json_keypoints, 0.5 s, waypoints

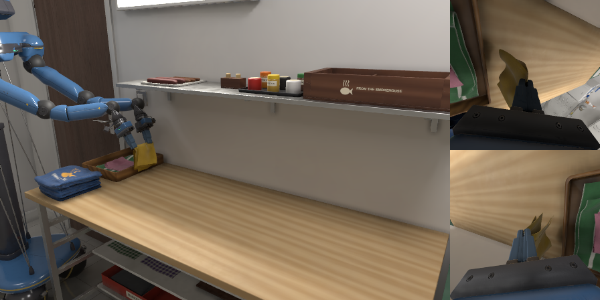R 759 27 183, 51 -13 -85, -80 28 -53, 2. L 798 127 180, 40 -38 -83, 80 -30 53, 4. Base. Camera 1651 -1607 724, -23 93 -30, 97 24 -2
{"right": {"points": [697.7, 42.7, 285.2, 767.9, 23.8, 189.1, 750.1, 30.2, 177.4]}, "left": {"points": [749.3, 173.0, 279.4, 807.2, 123.4, 186.0, 788.5, 130.4, 173.6]}, "base": [0.0, 0.0, 0.000]}

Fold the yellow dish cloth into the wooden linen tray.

{"right": {"points": [688.9, 46.0, 258.9, 761.5, 24.3, 165.3, 745.5, 30.1, 153.8]}, "left": {"points": [739.0, 172.7, 253.3, 801.9, 123.1, 163.0, 781.9, 130.6, 148.7]}, "base": [0.0, -0.1, 0.000]}
